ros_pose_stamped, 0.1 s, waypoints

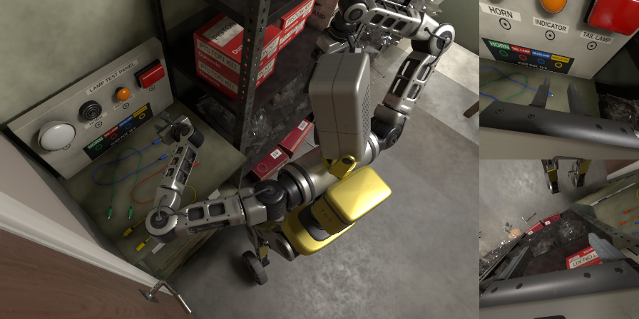R 301 -145 419, 2 3 -100, 0 100 3, 110. L 529 344 167, 82 20 -53, 23 -97 0, 34. Base. Camera -114 488 1094, 36 -30 -89, -54 -84 7
right_pose: {position: {x: 0.3008, y: -0.1446, z: 0.4186}, orientation: {x: -0.001, y: 1.000, z: 0.013, w: 0.011}}
right_gripper: {position: 0.1100}
left_pose: {position: {x: 0.5292, y: 0.3437, z: 0.1669}, orientation: {x: -0.869, y: -0.102, z: -0.480, w: 0.057}}
left_gripper: {position: 0.0340}
base: {forward: 0.0000, left: 0.0000, turn_left: 0.000}

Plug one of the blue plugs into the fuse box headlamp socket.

right_pose: {position: {x: 0.3007, y: -0.1445, z: 0.4187}, orientation: {x: 0.000, y: 1.000, z: 0.010, w: 0.008}}
left_pose: {position: {x: 0.5314, y: 0.3471, z: 0.1609}, orientation: {x: -0.913, y: -0.056, z: -0.402, w: 0.029}}
base: {forward: -0.0005, left: 0.0001, turn_left: 0.000}
